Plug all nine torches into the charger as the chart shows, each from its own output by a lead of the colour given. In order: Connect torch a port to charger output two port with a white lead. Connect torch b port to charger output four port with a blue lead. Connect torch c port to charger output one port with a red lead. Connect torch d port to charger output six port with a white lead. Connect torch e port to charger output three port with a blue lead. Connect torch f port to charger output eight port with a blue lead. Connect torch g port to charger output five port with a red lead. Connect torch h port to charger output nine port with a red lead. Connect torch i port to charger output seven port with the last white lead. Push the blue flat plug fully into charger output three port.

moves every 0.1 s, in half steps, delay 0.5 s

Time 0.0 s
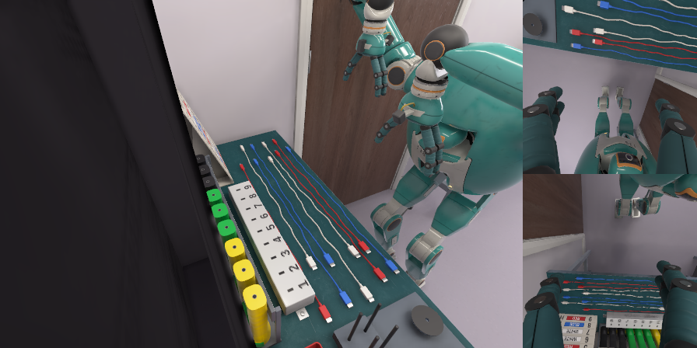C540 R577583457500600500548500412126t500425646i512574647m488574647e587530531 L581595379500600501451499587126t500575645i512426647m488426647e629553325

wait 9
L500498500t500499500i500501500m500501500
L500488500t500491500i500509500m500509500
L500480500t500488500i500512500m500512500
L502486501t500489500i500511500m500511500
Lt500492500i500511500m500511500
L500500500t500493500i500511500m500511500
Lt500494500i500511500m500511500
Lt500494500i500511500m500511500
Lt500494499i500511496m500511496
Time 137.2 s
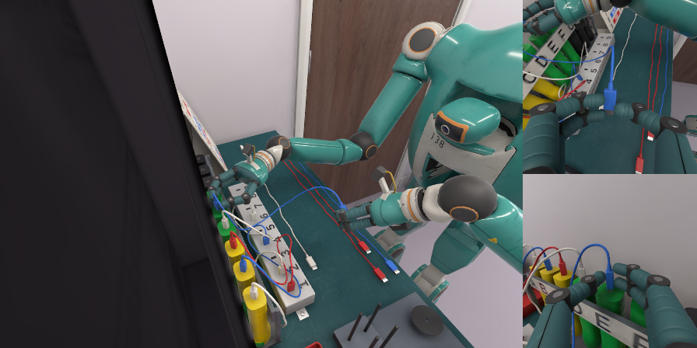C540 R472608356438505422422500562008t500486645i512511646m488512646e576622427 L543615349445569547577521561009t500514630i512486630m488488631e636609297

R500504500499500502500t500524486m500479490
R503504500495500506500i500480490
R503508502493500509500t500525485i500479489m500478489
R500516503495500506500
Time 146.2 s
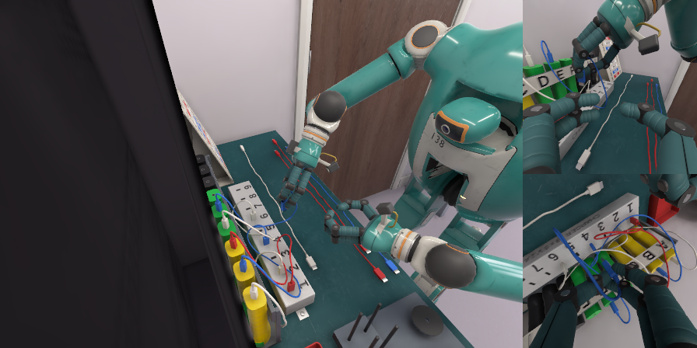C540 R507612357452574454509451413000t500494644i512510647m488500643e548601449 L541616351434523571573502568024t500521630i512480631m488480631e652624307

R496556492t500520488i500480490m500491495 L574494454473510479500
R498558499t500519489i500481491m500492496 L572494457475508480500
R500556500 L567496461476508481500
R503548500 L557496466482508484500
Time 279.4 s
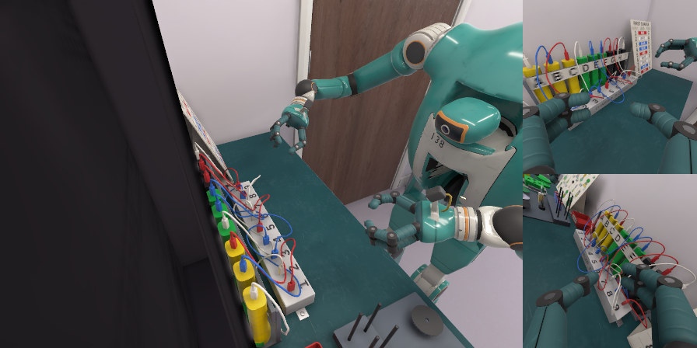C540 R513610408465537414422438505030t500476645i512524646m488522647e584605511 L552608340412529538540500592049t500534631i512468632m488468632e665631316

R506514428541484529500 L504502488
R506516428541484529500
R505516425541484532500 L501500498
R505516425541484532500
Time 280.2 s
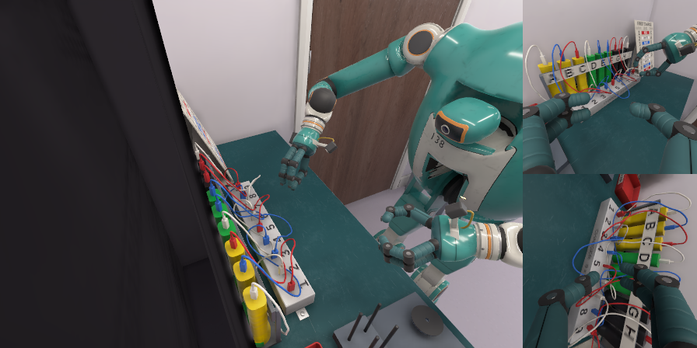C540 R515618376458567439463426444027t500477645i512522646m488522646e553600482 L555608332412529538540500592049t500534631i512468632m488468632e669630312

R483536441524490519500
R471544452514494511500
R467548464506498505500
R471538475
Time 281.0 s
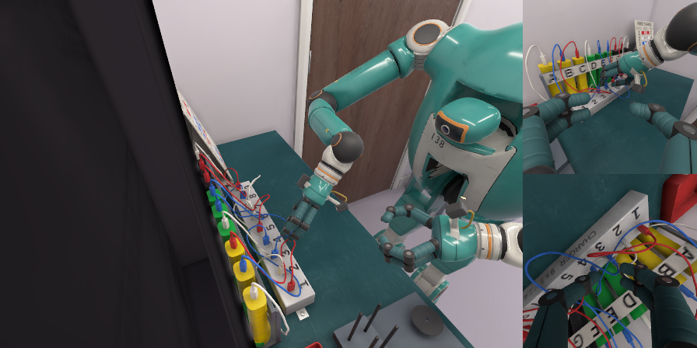C540 R509631350443573462495451413027t500477645i512522646m488522646e545596446 L555608332412529538540500592049t500534631i512468632m488468632e669630312

hold
R495508493501498506500t500501500
R491518488501496511500t500506498i500496499m500495499
R486520489501496508500t500516494i500488496m500487496
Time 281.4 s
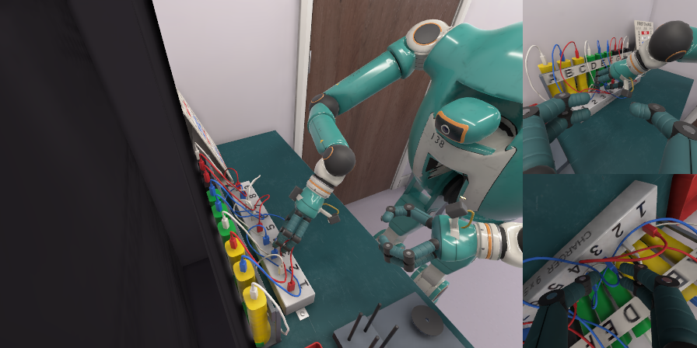C540 R507635348443573462495451413027t500477645i512522646m488522647e546597444 L555608332412529538540500592049t500534631i512468632m488468632e669630312

R483514492t500526488i500480492m500479492
R482512496t500526486i500479491m500478491
R488512499t500520490i500484494m500480493
Rt500512495i500492498m500483494
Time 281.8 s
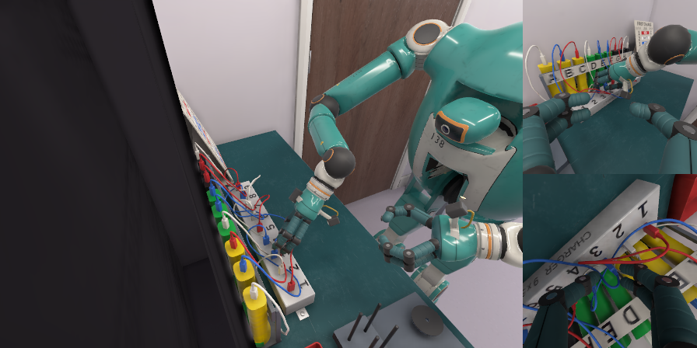C540 R506637346441571461499451413025t500479645i512521646m488521646e546598443 L555608332412529538540500592049t500534631i512468632m488468632e669630312

Rt500508498i500494499m500485495
Rt500505499i500496499m500487496
Rt500502501i500498500m500489497
Rt500498502i500501501m500492498
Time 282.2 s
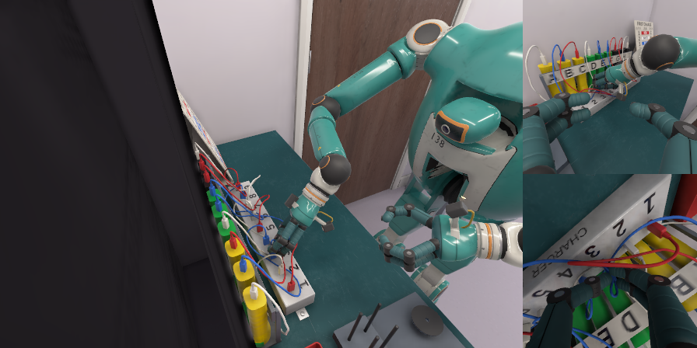C540 R503638345440570461501451413000t500495638i512507641m488515644e546598442 L555608332412529538540500592049t500534631i512468632m488468632e669630312

Rt500495503i500504502m500494499
hold
Rt500495503m500494499
hold
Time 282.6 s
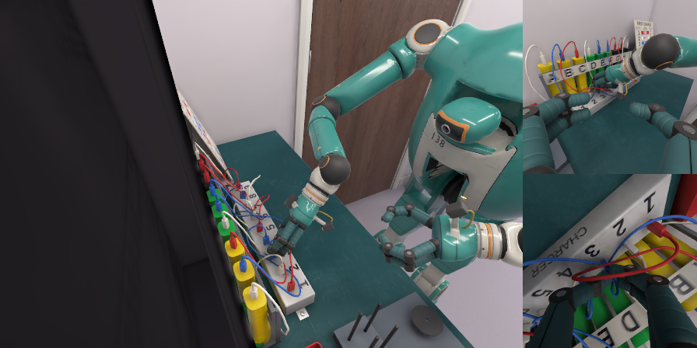C540 R503638345440570460501451413000t500495640i512507643m488516646e546598442 L555608332412529538540500592049t500534631i512468632m488468632e669630312

Rt500500501i500500501
Ri500499500m500494498
Rt500503499i500497499m500495498
Rt500504498i500496499m500494498
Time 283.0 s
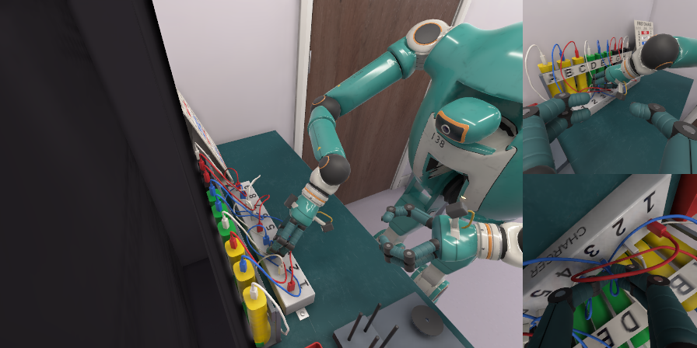C540 R502638345440570460501451413007t500490643i512511645m488517646e546598442 L555608332412529538540500592049t500534631i512468632m488468632e669630312

Rt500505498
R498500499503500500500t500506498i500496499m500494499
R498496499508500499500i500495498m500494498
R498498496510500497500t500507497i500494498m500493498
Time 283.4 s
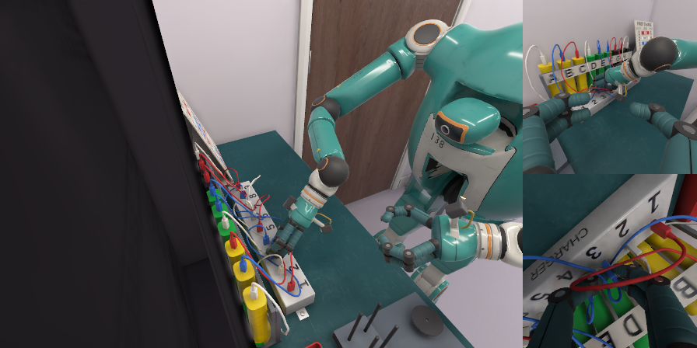C540 R502639345440570461500451413005t500489644i512511645m488512645e546598442 L555608332412529538540500592049t500534631i512468632m488468632e669630312

R500510497t500509497i500493498m500493498
R501518498t500509496m500493497
R502524501t500510496i500492497m500492497
R502526501t500510495i500491496m500490496
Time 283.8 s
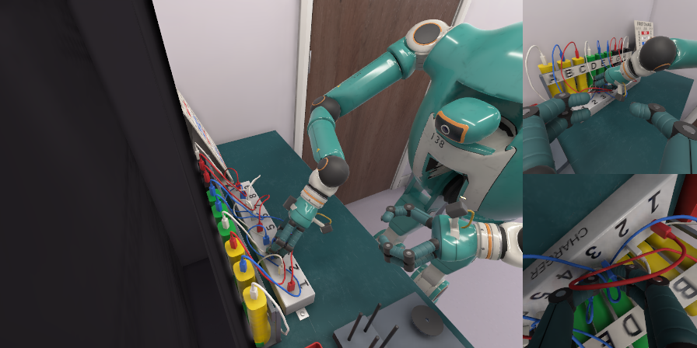C540 R502639345441571463500454411002t500490644i512510645m488510645e546597441 L555608332412529538540500592049t500534631i512468632m488468632e669630312

Rt500510495i500490496
R502520501t500511495i500489496m500489496
R502510501t500511495m500488496
R502502501t500512494i500488495m500487495
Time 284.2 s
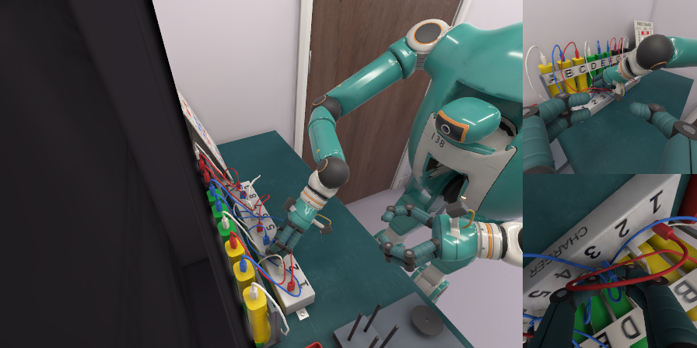C540 R502640345441572464500455411000t500493643i512510645m488510645e546597440 L555608332412529538540500592049t500534631i512468632m488468632e669630312

R501502498
Rt500514493i500486494m500486494
hold
Rt500515492i500485494m500486494
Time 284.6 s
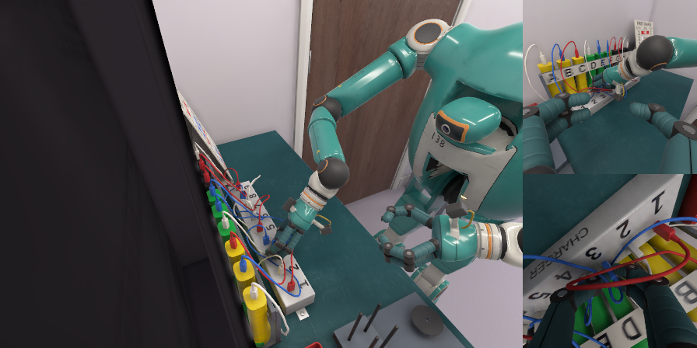C540 R502640345441572464500455410000t500493643i512510646m488510645e546597440 L555608332412529538540500592049t500534631i512468632m488468632e669630312

R500504500500498500500
R500502503496496505500t500517491i500484493m500485493
R500502503495494506500
R500502503496496505500t500519490i500483492m500484493
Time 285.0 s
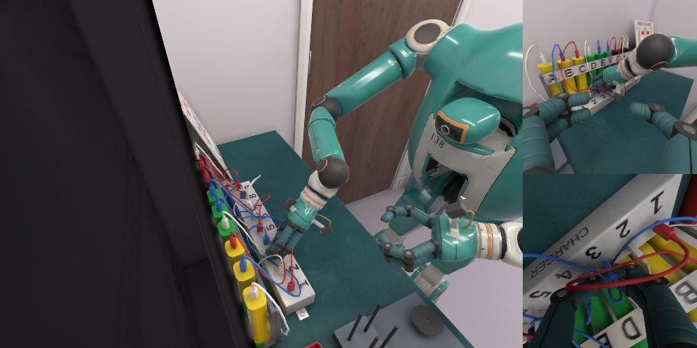C540 R502640345441573464500456410000t500493643i512509645m488509645e546597440 L555608332412529538540500592049t500534631i512468632m488468632e669630312

R499504502t500519489m500483492
R500510500t500520489i500482491
R500516500t500521488i500481491m500482491
R500522500
R500526500t500522487i500480490m500481491
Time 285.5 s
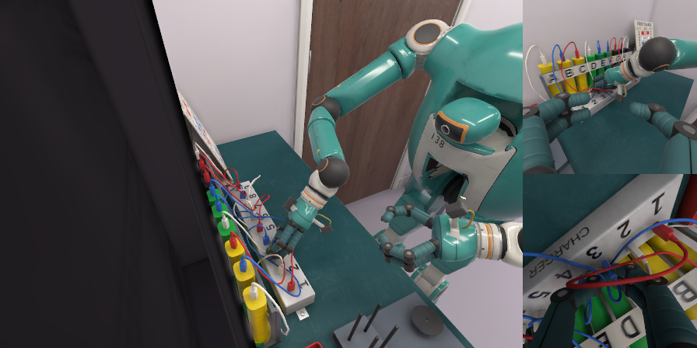C540 R502639345440570461504454411000t500493643i512509646m488509645e546598442 L555608332412529538540500592049t500534631i512468632m488468632e669630312

R499526502t500522486i500479489m500480490
R499522502
R499512502
R500504500
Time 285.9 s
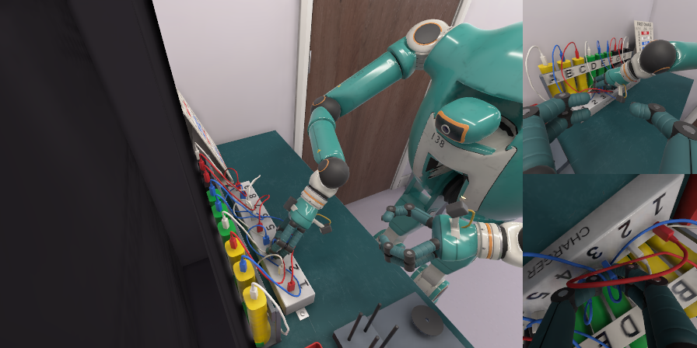C540 R502640345439569460505453412000t500494643i512509646m488509645e547598442 L555608332412529538540500592049t500534631i512468632m488468632e669630312

hold
hold
hold
hold
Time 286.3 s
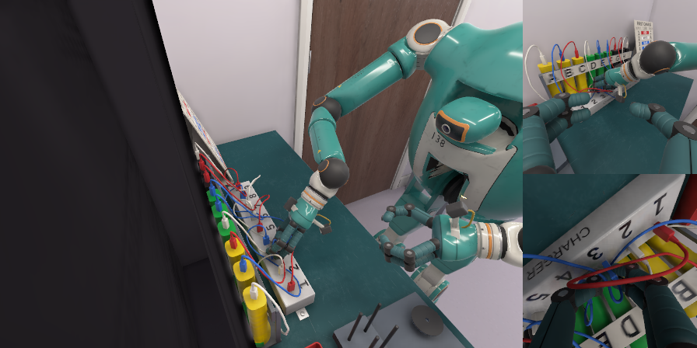C540 R502640345439568460505453412000t500494642i512510646m488509645e547599443 L555608332412529538540500592049t500534631i512468632m488468632e669630312

Rt500521488i500479490
Rt500509495i500490495m500491496
R500504500t500493501i500504499m500505500
Rt500485503i500511501m500512502
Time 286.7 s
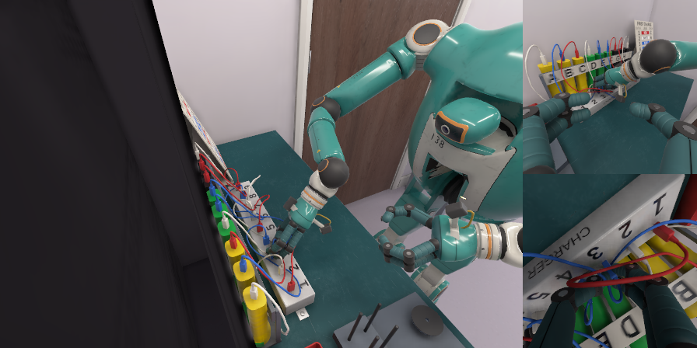C540 R502640345439569460505453412000t500494642i512510646m488509645e547598442 L555608332412529538540500592049t500534631i512468632m488468632e669630312

Rt500483503i500512501m500513501
Rt500488502i500510501m500512501
Rt500494501i500504501m500509501
Ri500500501
Rt500496501i500499500
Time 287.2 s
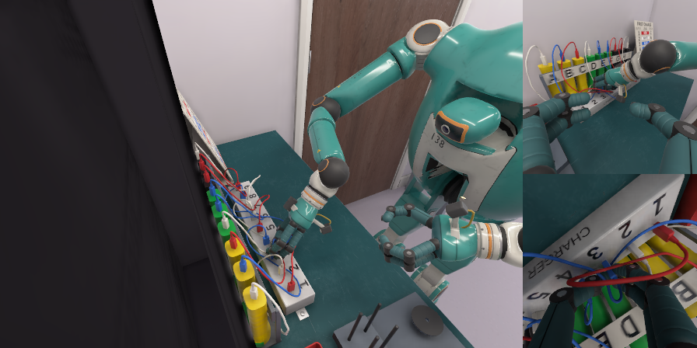C540 R502640345440569461505454412013t500485644i512516646m488515646e547598442 L555608332412529538540500592049t500534631i512468632m488468632e669630312

R500504500m500501500
R501504498m500499500
R502504497t500495502
R507502498m500498500
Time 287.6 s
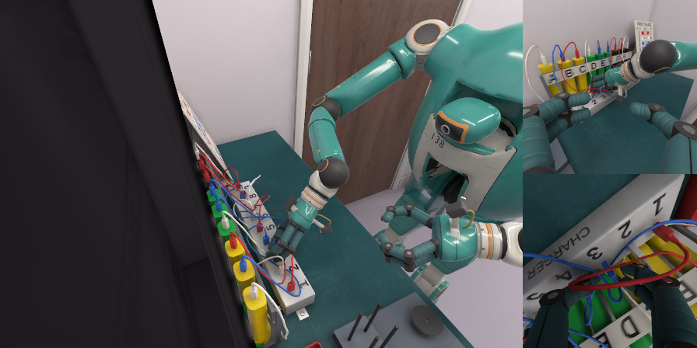C540 R502640345440569460505453412027t500479645i512522647m488525647e547598442 L555608332412529538540500592049t500534631i512468632m488468632e669630312

R515496504m500498500
R529484515m500498500
R543466526m500498500
R551452535498502499500t500501500e491490534
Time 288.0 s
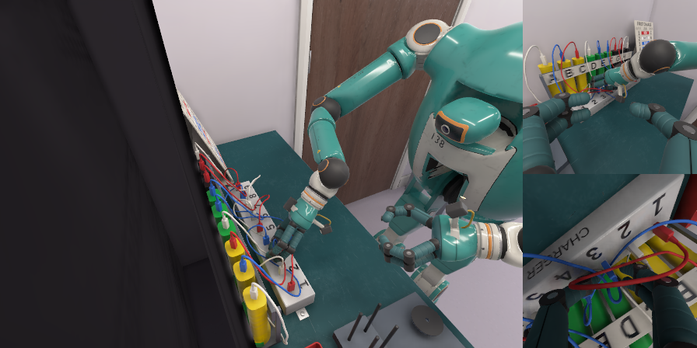C540 R502640345439569461505454412027t500478645i512521647m488524647e547598442 L555608332412529538540500592049t500534631i512468632m488468632e669630312

R551448545495502496500t500503499
R543450552489504489500t500496499i500507500m500506500
R529458561478510480500t500490499i500512500m500512500
R511464570470514474500
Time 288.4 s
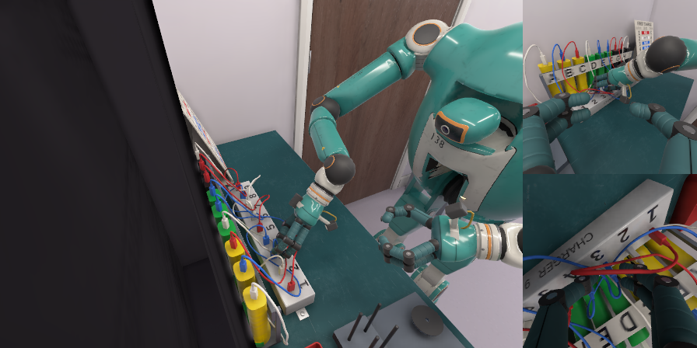C540 R508636347440569460505453412029t500475647i512521647m488522647e546599445 L555608332412529538540500592049t500534631i512468632m488468632e669630312

R498474574462516468500
R492478578457516464500
R491480579456516463500
R489480578453518463500
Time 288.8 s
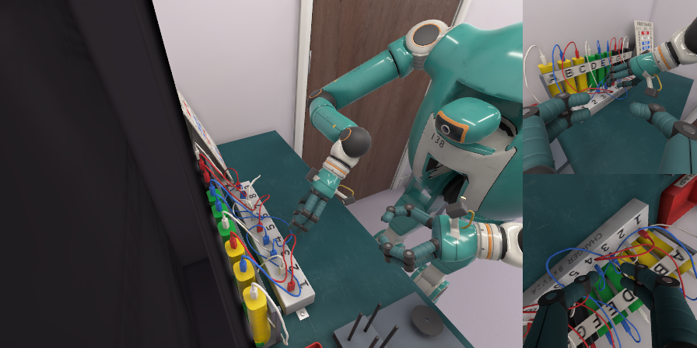C540 R517625359443570456497445417037t500472646i512526647m488526647e546598458 L555608332412529538540500592049t500534631i512468632m488468632e669630312

R489482578453518463500
R489482578456516463500
R491482579456516463500
R491484577456518463500
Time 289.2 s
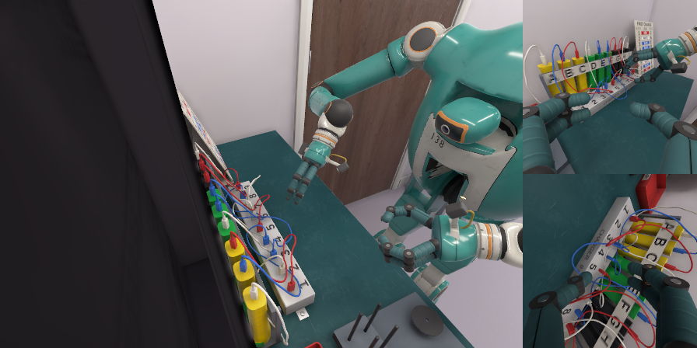C540 R517619375455567441470426439050t500466645i512533647m488533647e553599481 L555608332412529538540500592049t500534631i512468632m488468632e669630312

R491482577456518463500
R491482577454518464500
R492482575454518464500
R493484573457516464500
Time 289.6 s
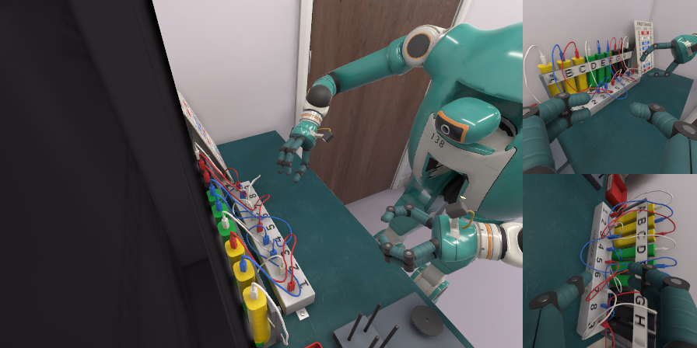C540 R515614395464552423439424477050t500466645i512533647m488533647e567598503 L555608332412529538540500592049t500534631i512468632m488468632e669630312

R492484568459516468500
R493486558465514473500
R498490539475508480500
R498496522484504488500
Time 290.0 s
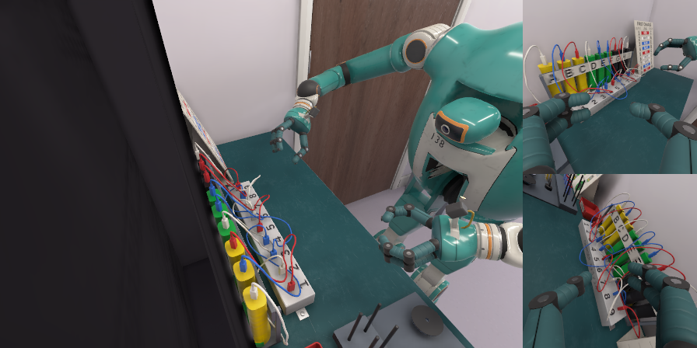C540 R513610410464536414421439507050t500466645i512533647m488533647e583596516 L555608332412529538540500592049t500534631i512468632m488468632e669630312

R498500509 L500500500
hold
R501500498
hold
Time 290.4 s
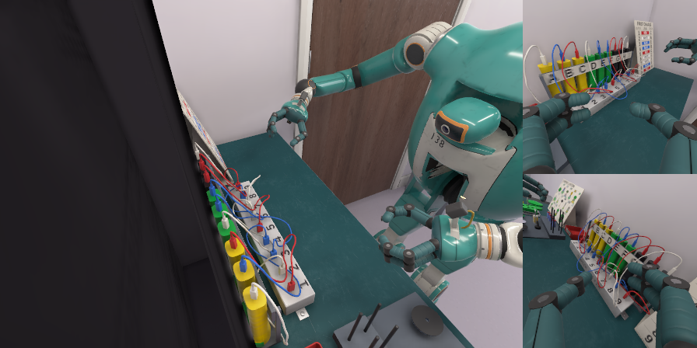C540 R512606423461521410413460529050t500466645i512533647m488533647e595602518 L555608332412529538540500592049t500534631i512468632m488468632e669630312

hold
hold
hold
hold
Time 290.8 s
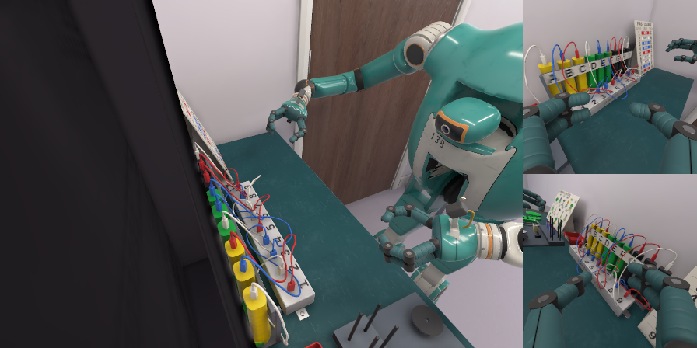C540 R512606424461519410412463531050t500466645i512533647m488533647e596604517 L555608332412529538540500592049t500534631i512468632m488468632e669630312

hold
hold
hold
hold
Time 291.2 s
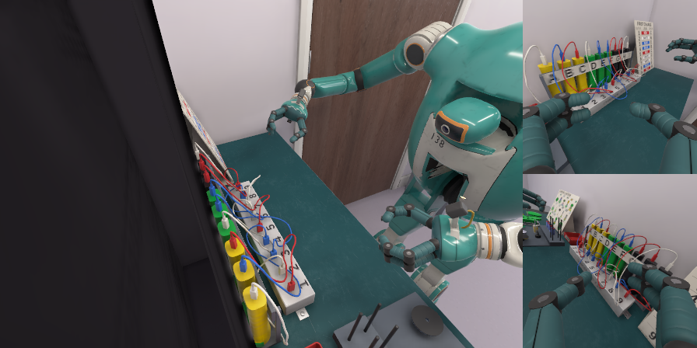C540 R512606424461519410412463531050t500466645i512533647m488533647e596604517 L555608332412529538540500592049t500534631i512468632m488468632e669630312

hold
hold
hold
hold
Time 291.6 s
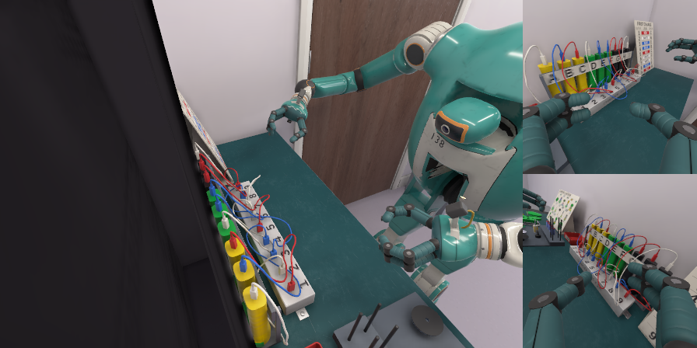C540 R512606424461519410412463531050t500466645i512533647m488533647e596604517 L555608332412529538540500592049t500534631i512468632m488468632e669630312

done
